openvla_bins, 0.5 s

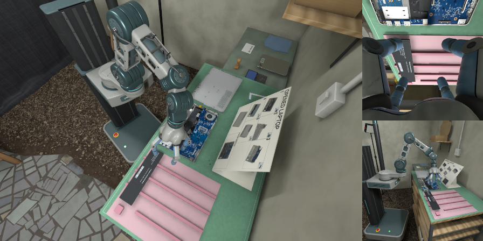R -49 127 720, -17 73 66, 31 68 -67, 103, tips 0 -62 158, 61 0 157, 0 61 157, -60 0 157. Base. Camera 797, 2 -52 -85

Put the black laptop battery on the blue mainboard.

56 176 116 171 149 118 172 128 127 128 130 128 128 128 131 128 125 128 128 128 128 128
